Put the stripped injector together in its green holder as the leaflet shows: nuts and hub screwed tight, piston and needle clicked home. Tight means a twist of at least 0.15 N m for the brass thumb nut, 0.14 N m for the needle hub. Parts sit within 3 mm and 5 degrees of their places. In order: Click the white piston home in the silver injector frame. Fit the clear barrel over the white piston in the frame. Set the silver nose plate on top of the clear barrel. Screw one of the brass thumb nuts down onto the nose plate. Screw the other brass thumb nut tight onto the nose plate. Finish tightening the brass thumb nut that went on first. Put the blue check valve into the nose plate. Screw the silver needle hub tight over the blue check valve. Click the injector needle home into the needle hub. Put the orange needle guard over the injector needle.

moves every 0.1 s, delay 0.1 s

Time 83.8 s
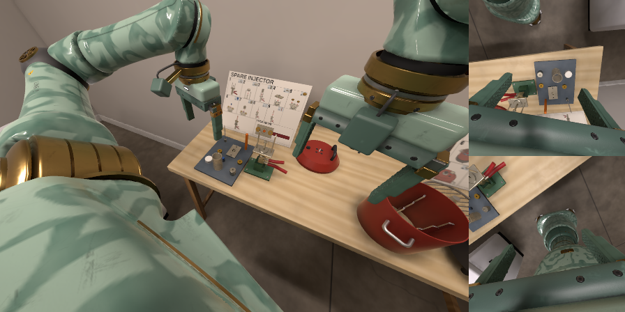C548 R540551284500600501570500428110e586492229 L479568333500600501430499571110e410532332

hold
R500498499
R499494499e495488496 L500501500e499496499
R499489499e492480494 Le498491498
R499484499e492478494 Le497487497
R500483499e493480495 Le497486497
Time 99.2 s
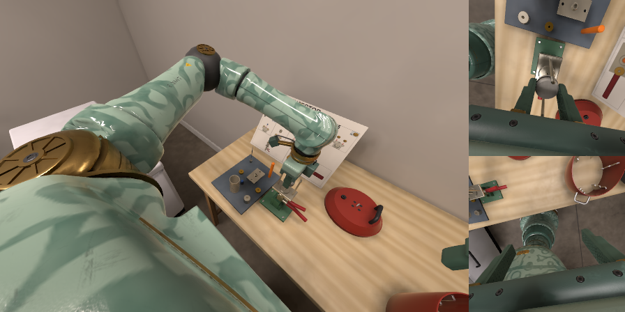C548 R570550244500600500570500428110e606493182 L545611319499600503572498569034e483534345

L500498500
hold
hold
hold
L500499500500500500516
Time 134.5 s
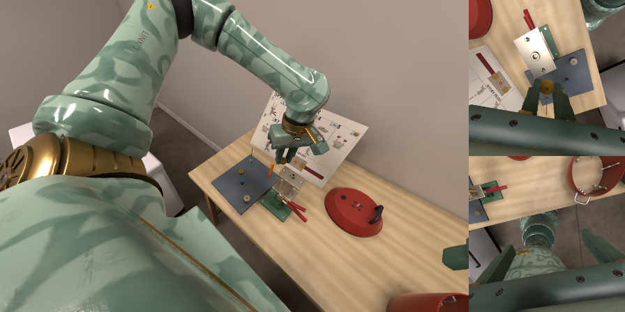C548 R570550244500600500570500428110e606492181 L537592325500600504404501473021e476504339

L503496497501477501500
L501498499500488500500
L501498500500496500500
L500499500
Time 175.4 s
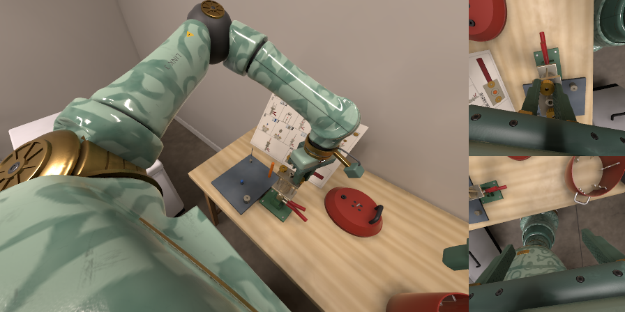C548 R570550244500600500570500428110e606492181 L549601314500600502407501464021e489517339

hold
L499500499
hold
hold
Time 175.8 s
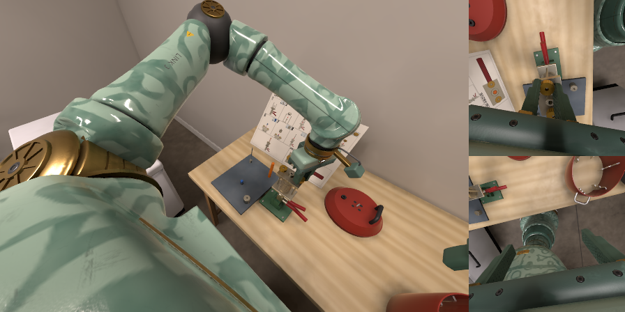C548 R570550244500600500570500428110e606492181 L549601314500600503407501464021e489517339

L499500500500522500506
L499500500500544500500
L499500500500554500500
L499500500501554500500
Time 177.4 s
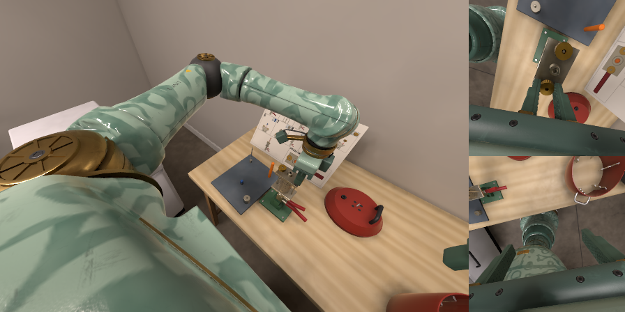C548 R570550244500600500570500428110e605492181 L549601315501600502575498567022e484540344

L500501500501554500500
L500501500501554500500
L500501500501554500500
L500501500501554501500
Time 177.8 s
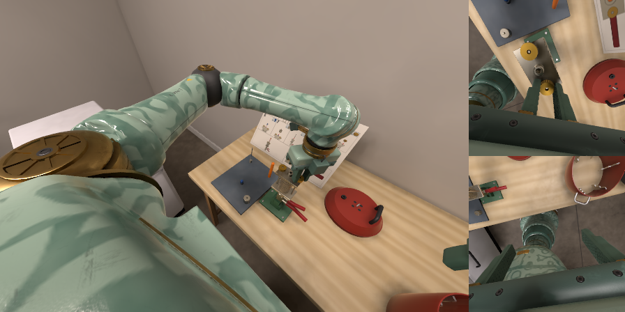C548 R570550244500600500570500428110e606492181 L549601315501600503600499494022e484546344

L500501500500554501500
L500501500500555500500
L499501500500554500500
L499501500501554500500
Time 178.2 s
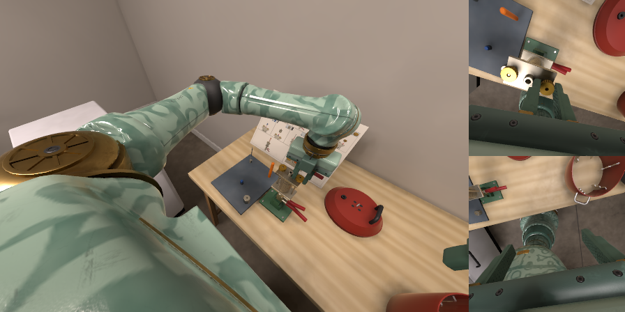C548 R570550244500600500570500428110e605492181 L549601315501600502566501425022e484552343

L499501499501554500500
L500501499501554500500e502518495
L500501500500554500500
L499501500500554501500
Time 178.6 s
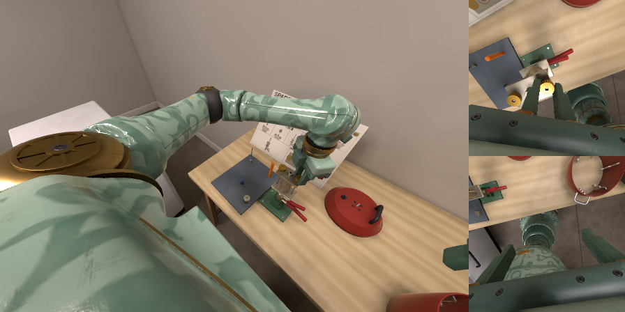C548 R570550244500600500570500428110e606492181 L549601314501600503493503400022e484558342

L499501500501554500500
L499501499501555500500
L499501499501555500500
L499501500500551500500
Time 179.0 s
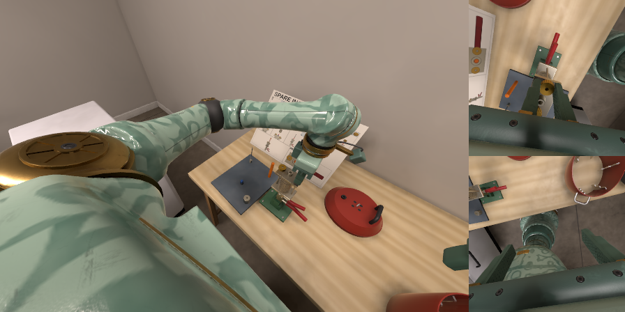C548 R570550244500600500570500428110e606492181 L549601314501600503424502435022e484564340

L499501500500532500500e501512494
L499501499500512501500
hold
hold
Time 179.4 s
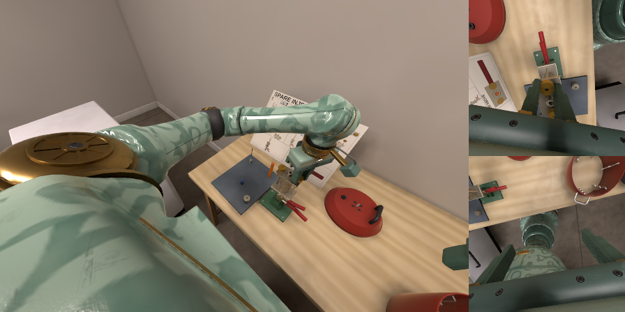C548 R570550244500600500570500428110e606493181 L549601314501600503405501469022e485567338

L500501500500500500511
hold
hold
L499500499
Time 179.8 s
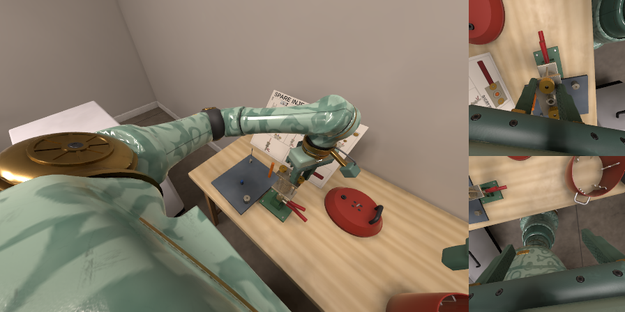C548 R570550244500600500570500428110e606493181 L549601314501600503405501469033e485568338

L499499499
L499495499
L500490500500496500500
L500492500500476500500
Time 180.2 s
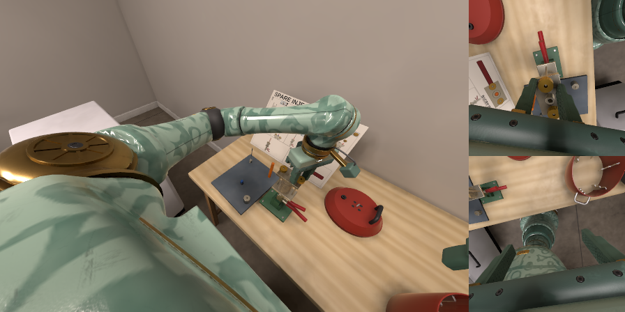C548 R570550244500600500570500428110e606493181 L549600314501600503405501469033e485566339

L500496499500454500500
L500499499500443500500e499484506
L500500500499440500500
L500500500499440500500
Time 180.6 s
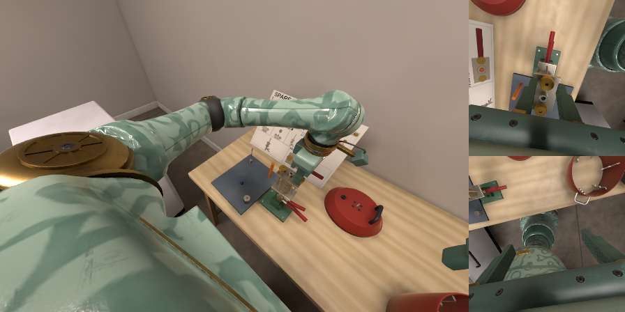C548 R570550244500600500570500428110e606493181 L549599314500600503444503417033e485559341

L500499499500441500500
L500499499500441500500
L500499499500441500500e500486503
L500499500500441500500
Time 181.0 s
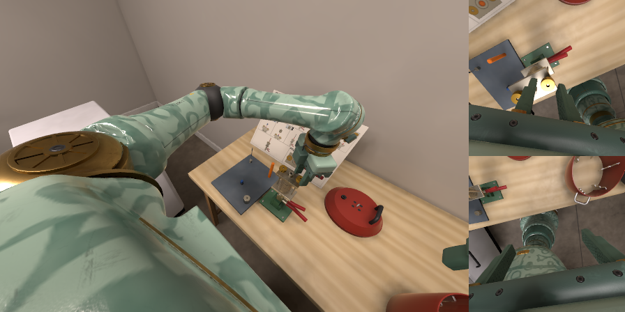C548 R570550244500600500570500428110e606493181 L549599314500600503527503404033e484551343

L500500500499440500500
L500499500500440500500
L499499499500441500500
L500499499500441499500
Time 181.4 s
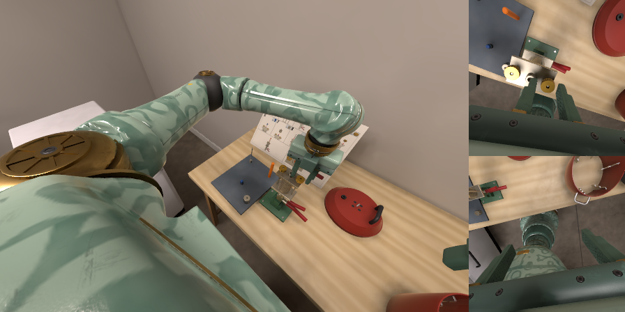C548 R570550244500600500570500428110e606492181 L549599314500600503591501459033e485543344

L500500499500441499500
L500500499499440500500
L500499499499440500500e502487499
L500499500500441500500
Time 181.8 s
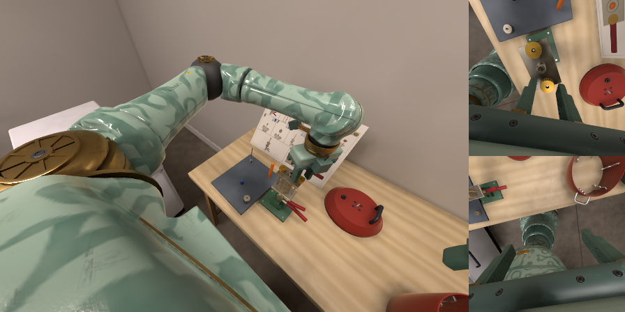C548 R570550244500600500570500428110e606492181 L549599314500600503590498543033e485537344

L500500500500441500500
L500499500499440500500
L500499499499441500500
L499499499500441500500
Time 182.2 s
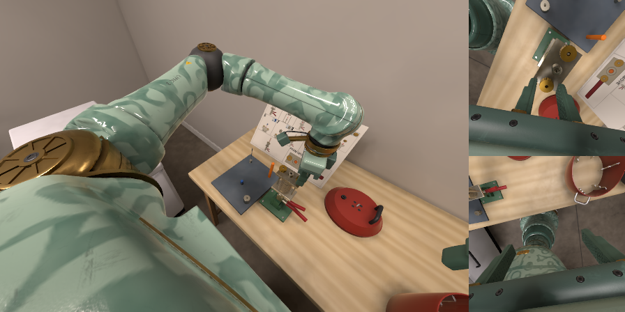C548 R570550244500600500570500428110e606493181 L549599314500600503525497597033e486530343

L499500499500441500500
L500500499500441499500
L500500500500441499500
L500499500499440500500
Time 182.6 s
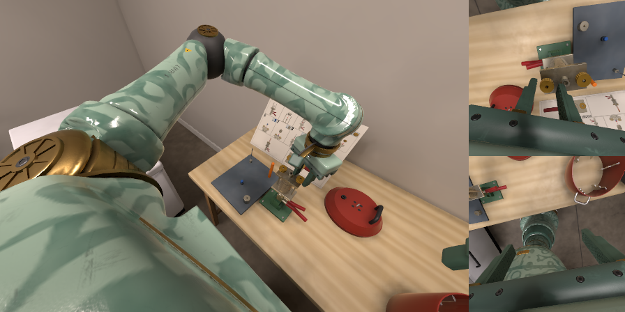C548 R570550244500600500570500428110e606493181 L549599314501600503443498582033e487523342

L500499499499441500500
L500500499500441500500
L499501499500441499500e503485494
L500505500500440499500
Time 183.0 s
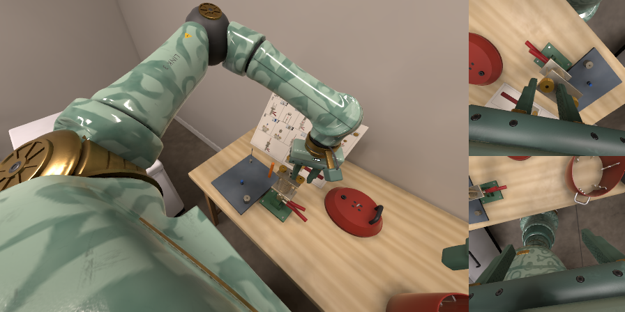C548 R570550244500600500570500428110e606493181 L549599314500600503400500509033e489515339

L500508500500444499500
L500506500500465500500
L499502499500487500500
hold
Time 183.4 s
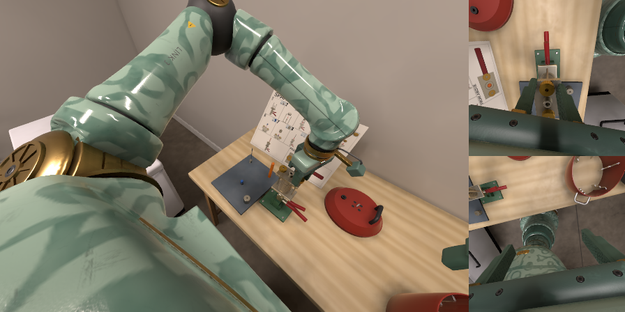C548 R570550244500600500570500428110e606493181 L549602314500600503415502448033e491512337

hold
L500498501
L499498501500501500485
L499498501
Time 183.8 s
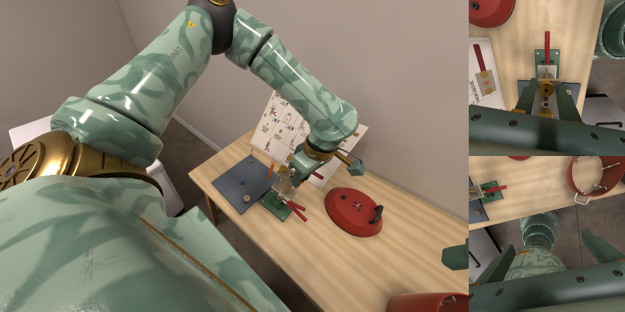C548 R570550244500600500570500428110e606493181 L549601315500600503415502447033e491512337

hold
hold
L500499500500503500500
L500499500500522500500
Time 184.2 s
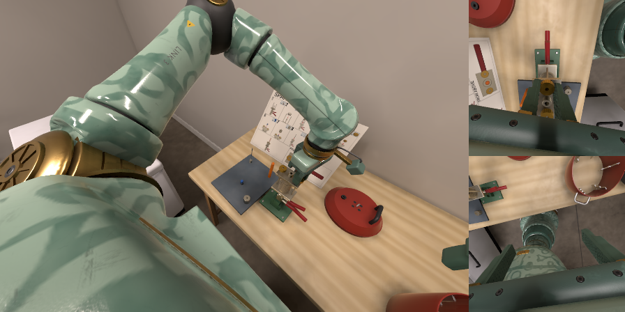C548 R570550244500600500570500428110e606493181 L549601315500600503414502449022e490512337

L499499500500543500500
L499499500500553500500
L499499500500555500500
L500499500500555501500
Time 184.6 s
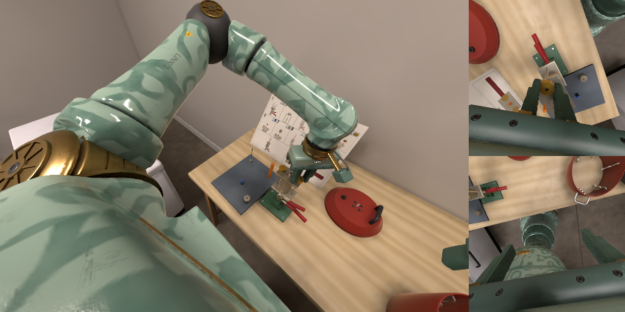C548 R570550244500600500570500428110e606493181 L549601315501600502401500516022e488519340

L500499500501555501500
L499499500501555500500
L499499500500555500500
L499499499500555501500
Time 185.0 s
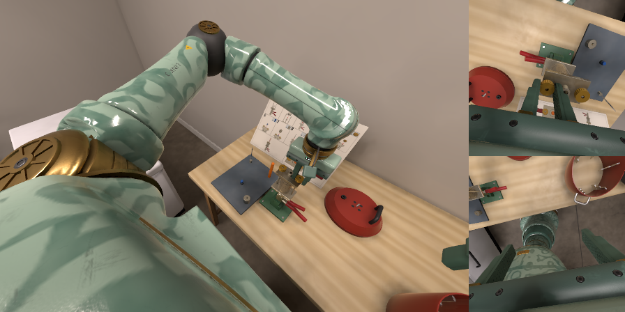C548 R570550244500600500570500428110e606493181 L549601315501600503443498582022e486526342

L499500499500555501500
L499500500501555500500
L499499500500555500500
L499500500500555500500
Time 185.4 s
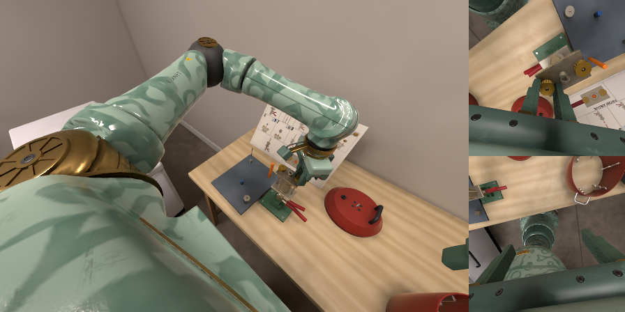C548 R570550244500600500570500428110e606493181 L549601315500600503520497598022e485532344

L500500500500555500500
L500500500501556500500
L500500500501555500500
L499500500501555500500
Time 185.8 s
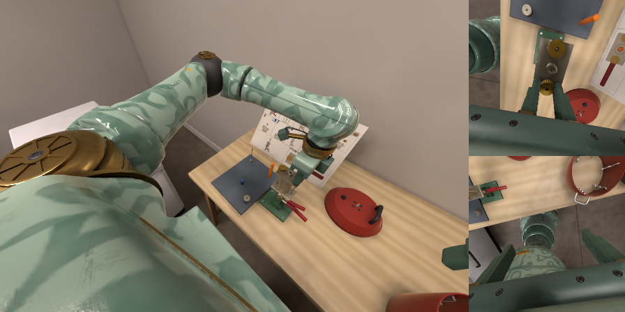C548 R570550244500600500570500428110e606493181 L549601315500600503585498553022e485538344

L499500500500555500500
L499500500500555500500
L499500500500555500500
L499500500501555500500
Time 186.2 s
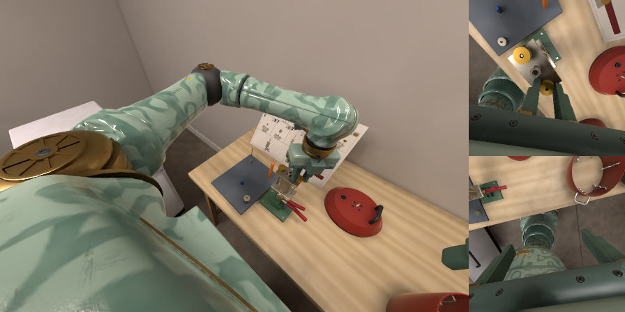C548 R570550244500600500570500428110e606493181 L549601315501600502597500476022e484544344

L499500500501555500500
L499500500501555501500
L500500500500555501500
L500500500500555500500
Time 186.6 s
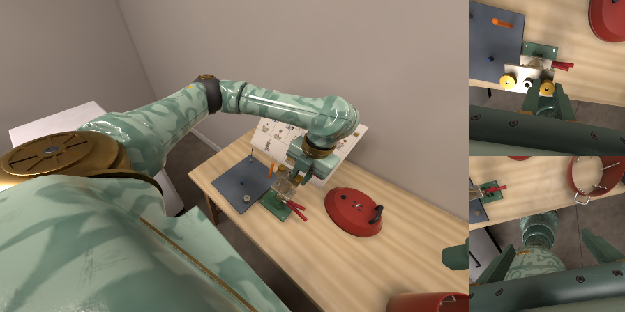C548 R570550244500600500570500428110e606493181 L549601315500600503550502413022e484550344

L499500500500555500500
L499500500501555500500
L499500500501555500500
L499500500500555500500
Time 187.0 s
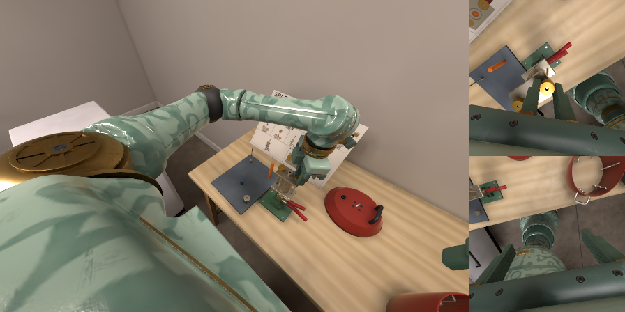C548 R570550244500600500570500428110e606493181 L549601315500600503472503404022e484556342

L499500500500555500500
L500500500500555500500
L500501500500552500500e502518494
L499501500500533500500
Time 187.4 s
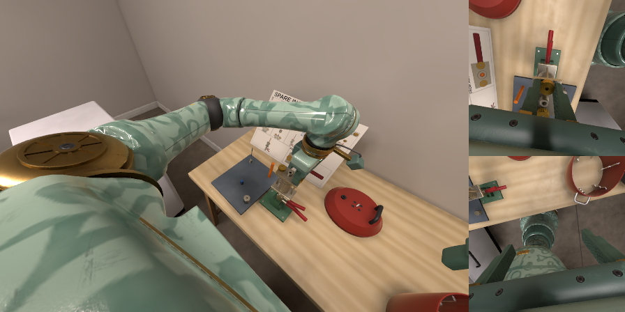C548 R570550244500600500570500428110e606493181 L549601315501600503412502452022e484562340

hold
hold
hold
L499500500500500501511
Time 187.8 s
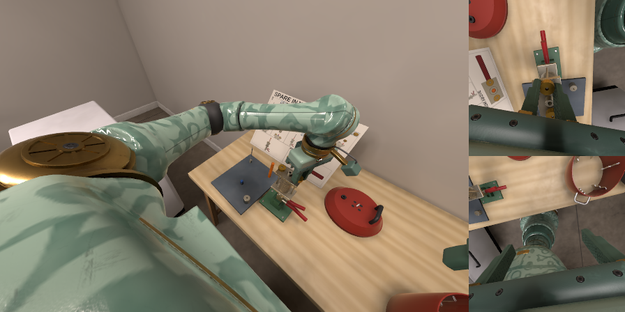C548 R570550244500600500570500428110e606492181 L549601315501600503407502462022e484564340

hold
L500500500
hold
L500497499
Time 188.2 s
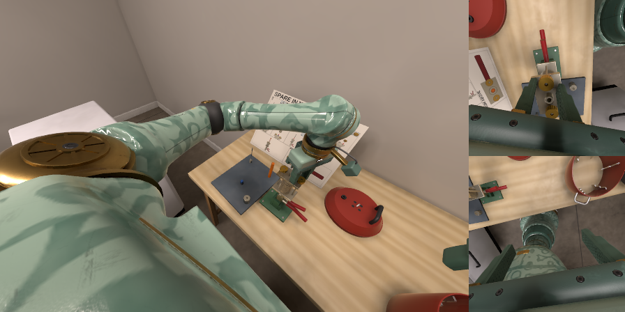C548 R570550244500600500570500428110e606492181 L549601315500600503407501462033e484563340

L499492500
L499491500500487499500
L500494499500464500500
L500498499500447500500
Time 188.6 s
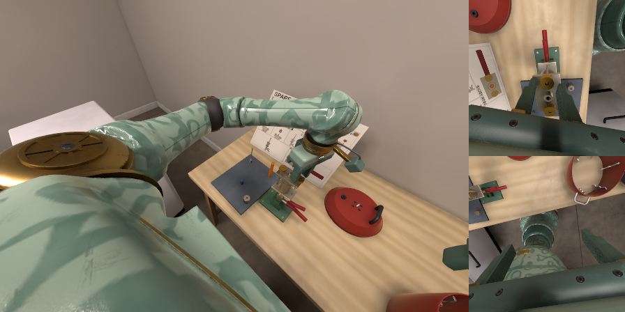C548 R570550244500600500570500428110e606492181 L549599315500600503419502442033e484559341

L500499500500441500500e498485505
L500500500499441500500
L500499499499441500500
L500499499500440500500
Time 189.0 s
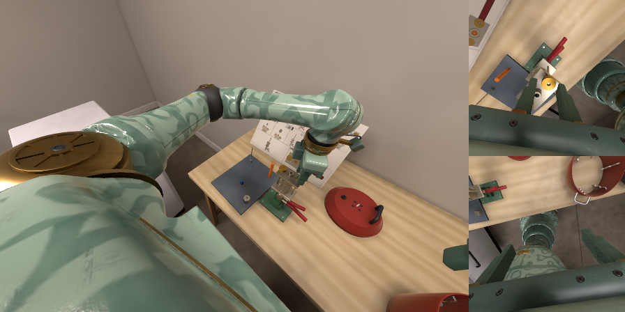C548 R570550244500600500570500428110e605492181 L549599315500600502491502400033e484552343

L500499499500441500500
L500500499500441500500
L500500500500441500500
L500499500500441500500e500487501
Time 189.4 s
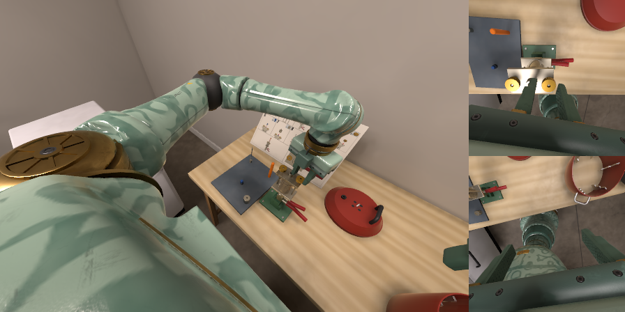C548 R570550244500600500570500428110e605492181 L549599315500600503570502429033e484544344

L500499500500441499500
L499500499500441500500
L499499499500440500500
L500499499499440500500
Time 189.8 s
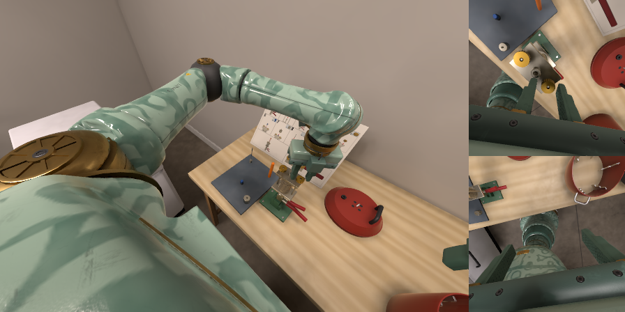C548 R570550244500600500570500428110e606492181 L549599315500600503600500507033e484538344

L500499499499441500500
L500500500500441500500
L500500500500441500500
L500499499500441500500
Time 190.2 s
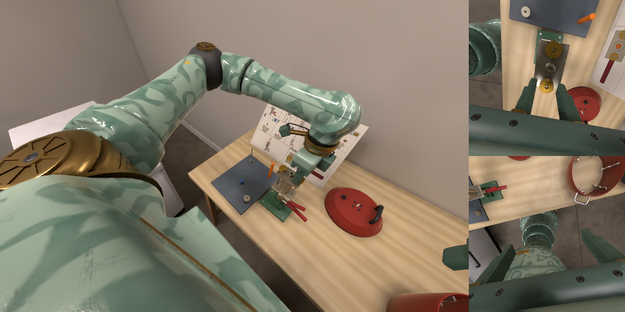C548 R570550244500600500570500428110e606492181 L549599315500600503560498580033e485531344

L500499499500440500500
L500499500500441499500
L500500500499441499500
L499500499499441500500
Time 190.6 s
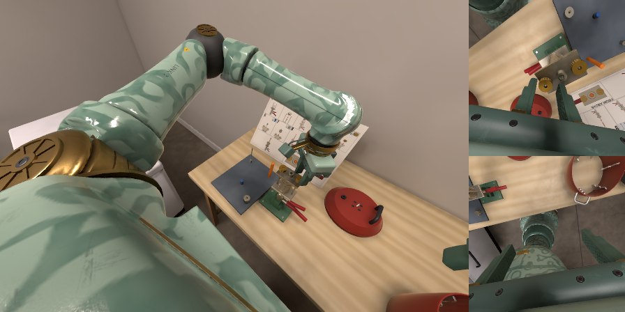C548 R570550244500600500570500428110e606492181 L549599315501600503477497597033e486524342

L499499499500441500500e504485495
L500499500500441500500
L500500500500441499500
L500500500500441499500
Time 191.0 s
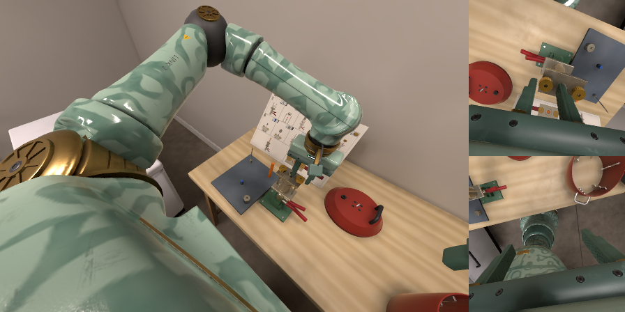C548 R570550244500600500570500428110e605492181 L549599315500600503411499546033e488517340

L500500499499441500500
L500502499499440500500
L500507499500440499500
L500508499500454499500
